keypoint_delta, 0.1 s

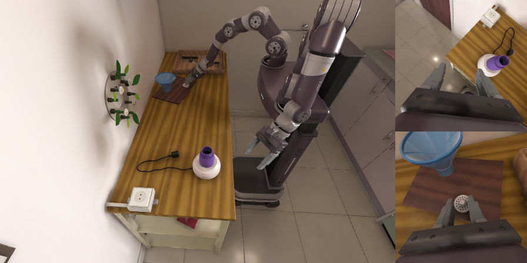R -89 835 1251, -70 71 4, 5 0 100, 34. L 205 621 413, -51 82 -27, -46 1 89, 70. Base. Camera 897, -1 75 66, 100 1 0

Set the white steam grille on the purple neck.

R488513501500499500500499500 L500500500
